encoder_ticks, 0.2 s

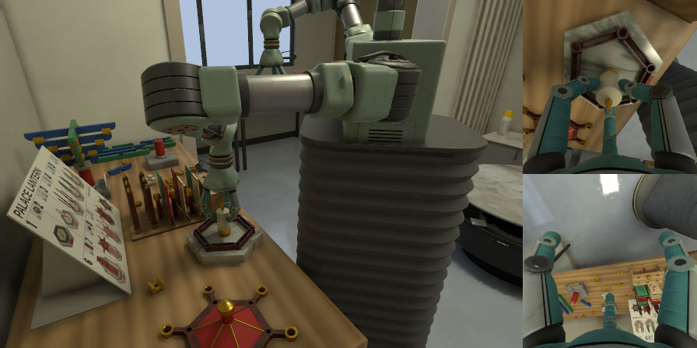R joints -13 131 9 118 -78 80 96, 369 -383 346, 0 0 -100, 0 100 0, 142, tips 0 -82 147, 71 41 147, -71 41 147. L joints 95 34 -120 121 -125 76 -21, 404 149 92, 3 0 -100, 2 -100 0, 28, tips 0 22 145, 20 -12 146, -18 -11 145. Torso joints 377. Base. Camera 140 809 532, 21 -89 -41, -98 -22 -2
1904,3543,2155,3385,1164,2954,3140,142,0,-82,147,71,41,147,-71,41,147,3127,2434,686,3427,628,2917,1812,28,0,22,145,20,-12,146,-18,-11,145,377,0,0,2048

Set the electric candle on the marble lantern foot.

1904,3544,2155,3384,1165,2954,3139,142,0,-82,147,71,41,147,-71,41,147,3166,2422,626,3423,672,2833,1450,14,0,-5,130,-16,9,118,16,7,119,377,0,0,2048
